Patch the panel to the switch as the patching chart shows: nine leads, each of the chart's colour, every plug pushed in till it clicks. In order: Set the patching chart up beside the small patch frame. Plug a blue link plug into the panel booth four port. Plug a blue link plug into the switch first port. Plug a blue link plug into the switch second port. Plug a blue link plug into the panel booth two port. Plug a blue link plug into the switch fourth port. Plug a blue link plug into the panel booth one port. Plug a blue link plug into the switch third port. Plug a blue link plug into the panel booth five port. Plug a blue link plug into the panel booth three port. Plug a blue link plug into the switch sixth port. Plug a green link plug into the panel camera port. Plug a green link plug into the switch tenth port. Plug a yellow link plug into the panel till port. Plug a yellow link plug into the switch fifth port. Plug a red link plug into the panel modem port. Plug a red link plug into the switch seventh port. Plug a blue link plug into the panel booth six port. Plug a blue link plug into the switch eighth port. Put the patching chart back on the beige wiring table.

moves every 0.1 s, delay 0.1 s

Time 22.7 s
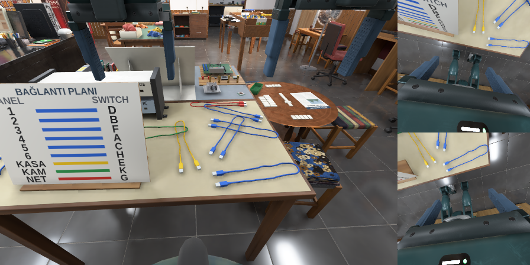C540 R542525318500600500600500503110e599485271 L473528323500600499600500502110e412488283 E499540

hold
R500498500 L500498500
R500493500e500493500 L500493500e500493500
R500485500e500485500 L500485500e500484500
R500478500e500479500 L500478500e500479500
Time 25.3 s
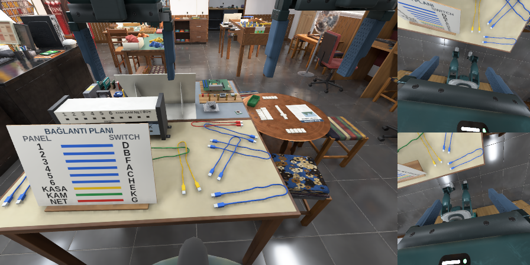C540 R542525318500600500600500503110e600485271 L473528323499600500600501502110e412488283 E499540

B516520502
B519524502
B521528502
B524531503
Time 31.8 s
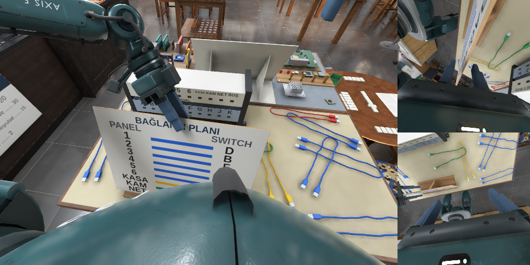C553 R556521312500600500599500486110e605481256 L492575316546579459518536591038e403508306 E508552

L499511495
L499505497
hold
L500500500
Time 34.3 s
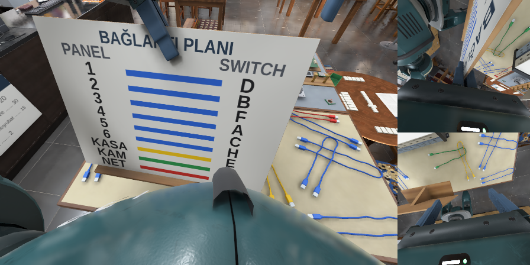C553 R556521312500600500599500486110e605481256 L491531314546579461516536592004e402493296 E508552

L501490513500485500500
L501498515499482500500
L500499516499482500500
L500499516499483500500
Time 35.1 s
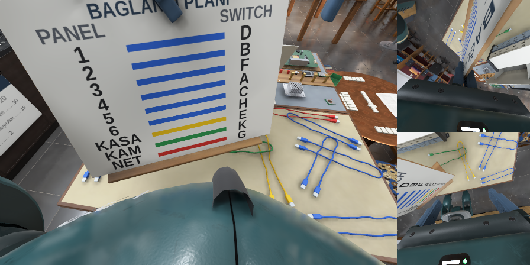C553 R556521312500600500599500486110e605481256 L492524326560579487472536589004e399490290 E508552

L500499522499483500500e501498500
L501499523499483500500e502499501
L501499524500483500500e503499502
L501498523500483499500e503499502
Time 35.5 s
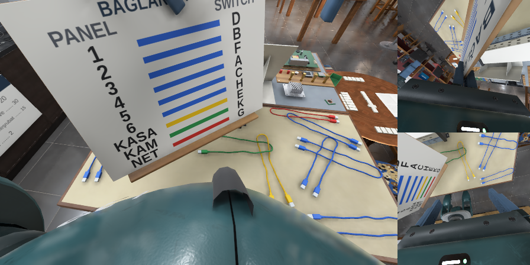C553 R556521312500600500599500486110e605481257 L493524334561579501452536580004e400488289 E508552

L500498522499483499500e504497501
L499499520499483499500e505497501
L499499518500483500500e504497501
L499499515500483500500e503498501
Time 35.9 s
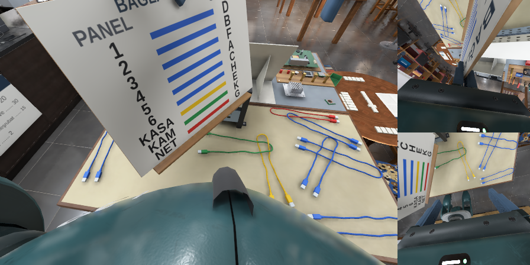C553 R556521312500600500599500486110e605481256 L493524345558579518431536563004e402487289 E508552

L499498512499483499500e503498500
L498498510499482499500e503498499
L497498509499482499500e503497500
L498498508499483499500e504496500
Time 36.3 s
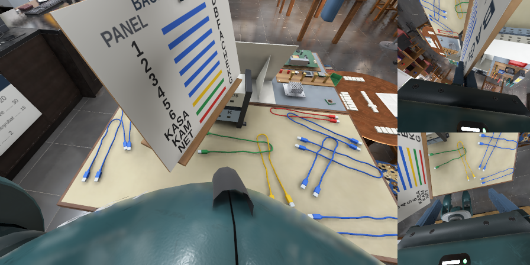C553 R556521312500600500599500486110e605481256 L492524351551579533417536543004e403486289 E508552

L498498508499483499500e506496501
L497499509500483500500e507497502
L497498509500483499500e507497503
L497499508499483499500e508497504
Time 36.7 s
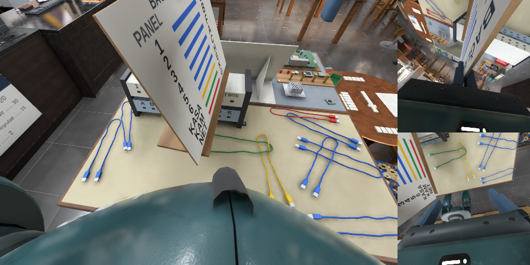C553 R556521312500600500599500486110e605481256 L491524355541579546409535520004e406484289 E508552

L497499508499483499500e509497504
L497499508500483499500e512494502
L497499508500483499500e513492500
L497499507499483499500e514493502
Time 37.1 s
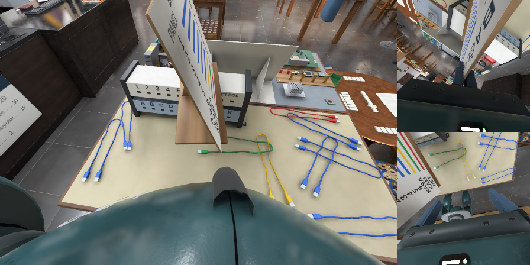C553 R556521312500600500599500486110e605481256 L490524359528579555407536496004e410482290 E508552

L497499508500483499500e514496505
L497498508500483499500e515496504
L496498508500483499500e518494502
L497499509500483499500e520493502
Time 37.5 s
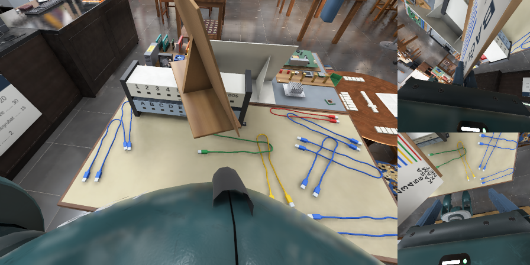C553 R556521312500600500599500486110e605481256 L489524362513579560411536472004e417479292 E508552

L497499510501483499500e521494503
L497499510501482499500e519499507
L497499510500482499500e518503511
L497499510500483499500e519503510
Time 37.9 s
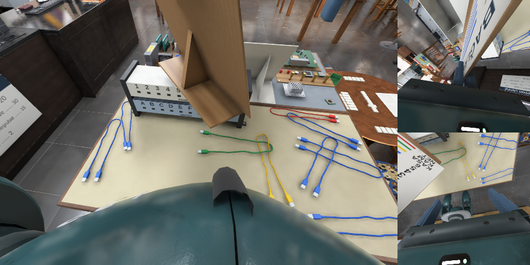C553 R556521312500600500599500486110e605481256 L487524367497579561421536450004e425477293 E508552

L497499510501483499500e521500507
L497498510501483499500
L498498509501483499500
L497499509501483499500
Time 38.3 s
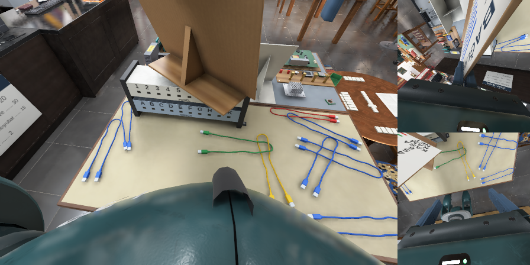C553 R556521312500600500599500486110e605481256 L486524371482579558437536431004e434478297 E508552

L497499509501483500500
L497498509501483500500e523508511
L498499509501483499500e521512514
L498499509501483499500e521513513
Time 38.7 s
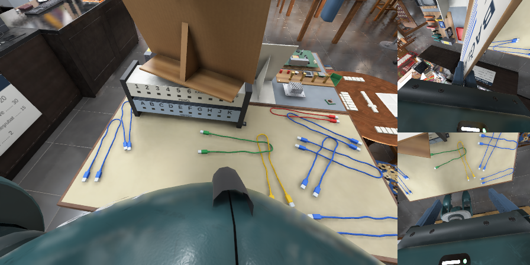C553 R556521312500600500599500486110e605481256 L485524375467579552457536417004e444480300 E508552

L498500509501483499500
L498503509501485500500
L499507509501488500500
L500506506501493500500
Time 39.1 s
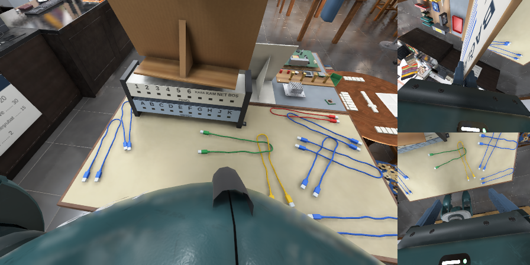C553 R556521312500600500599500486110e605481256 L484525379455579542479536409004e454486305 E508552

L500501503
hold
hold
hold
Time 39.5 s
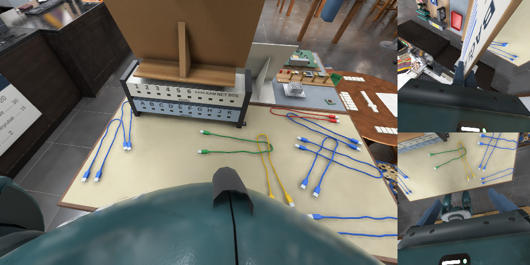C553 R556521312500600500599500486110e605481256 L484527381453579539485536408004e457488306 E508552

L501499500501499500500
L501503501
L501511503
L500516504
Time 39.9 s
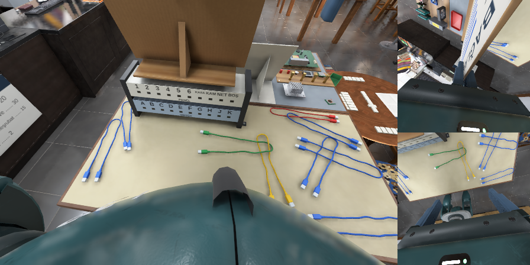C553 R556521312500600500599500486110e605481256 L484527381452579539485536408004e457489307 E508552

L500515503
L500508500
L501503499
hold
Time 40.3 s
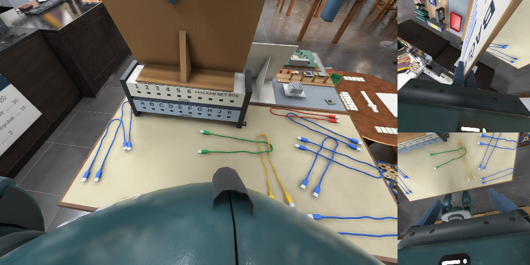C553 R556521312500600500599500486110e605481256 L484533382452579539485536408004e457491308 E508552

hold
hold
L500499500500500500528
L500497499
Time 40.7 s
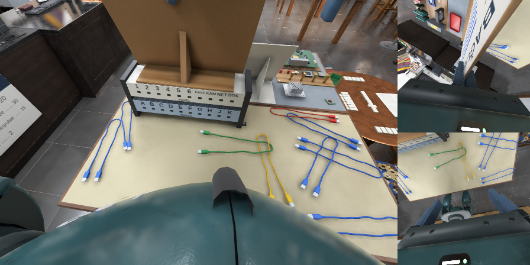C553 R556521312500600500599500486110e605481256 L484533382452579539485536408004e457491308 E508552

L500488496
L499479492
L498474490
L498475490
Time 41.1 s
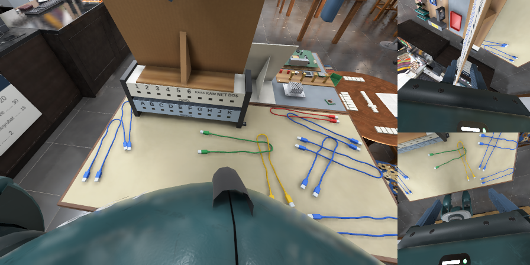C553 R556521312500600500599500486110e605481256 L483527380453579539485536408032e456489307 E508552

L499481492
L499488495
L500494498
hold
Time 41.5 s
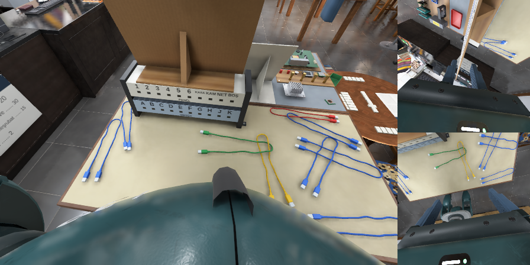C553 R556521312500600500599500486110e605481257 L483520377453579539485536408032e456485304 E508552

hold
L500501500
R501501500500500500469 L499501499500501500500
R507509498501498500500 L496500495497508500500
R516518495503495500460 L493499489494515501500
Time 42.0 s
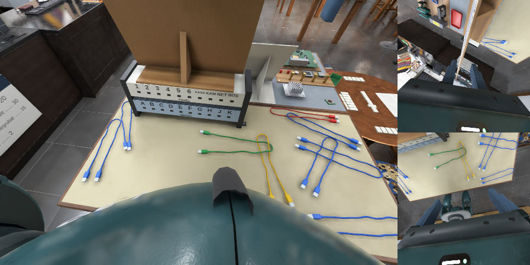C553 R556521312500600500599500486110e605481256 L483520377453579539485536408032e455485304 E508552

R524528492504492500460 L491499483491523501500
R530534490505490500460 L490499479488528501500
R532537490505490500460 L489499478487531500500
R532537490505490500460 L489500478487531500500
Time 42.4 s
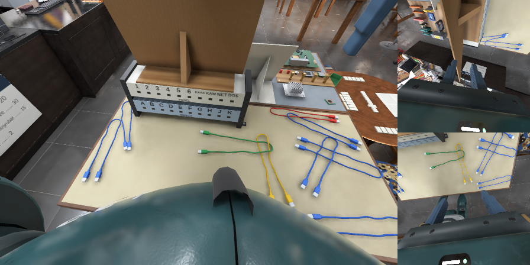C553 R565532309500600506600500496074e616490251 L479520371464583542457525413032e441481301 E508552

R532538490505490500465 L488500478487531501500
R532537490505490500500 L488499477487531501500
R528532491504491501500 L489499476487531501500
R522525492503493501500 L488500477487530501500
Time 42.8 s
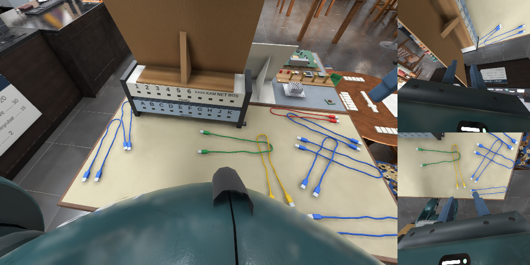C553 R579547305498599513599500511038e628507241 L474520361482591538422510439032e424481298 E508552

R515517495503496500500 L487501477487531501500
R509511497502498499500 L486502476487531501497
L486504477488531501500
R501501500 L485506478489532501500
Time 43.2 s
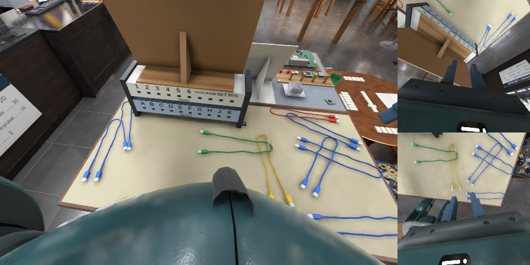C553 R586555303497598517598500518030e633518234 L469520351496596526402501478029e412486296 E508552

L483511481491532502500
L482517483493533502500
L482520486494533502500
R500500500 L482521487494533503500e482516497
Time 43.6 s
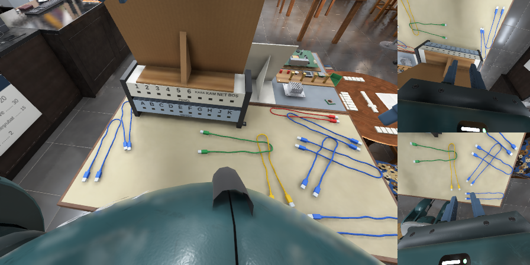C553 R586556303497598517598500518030e633518234 L462524343503599513403499525029e402493296 E508552

L482521488494533504500e485514497
L482520488495533504500
L482521488496533504500
L483521488496533504500
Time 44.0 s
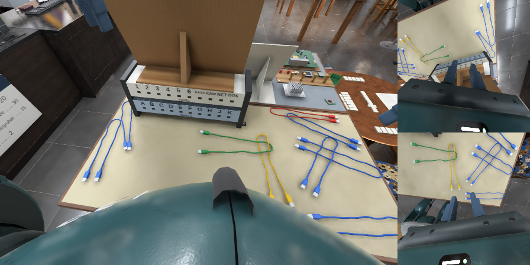C553 R586556303497598517598500518030e633518234 L454533338502600504426499568029e395500294 E508552

L483521488496533505500
L483521488497533506500
R500500500500499500500 L483521489498533506500e489511494
L484520489499533506500e489510492
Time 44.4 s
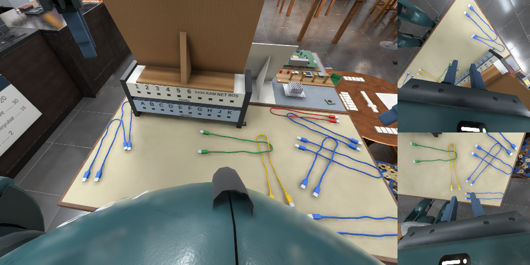C553 R586556303497598517598500518030e633518234 L447542333496600499466499594029e389507293 E508552

L484520489499533506500e488511491
L485521489500533506500
L486519490500530505500
L489515492501524504500
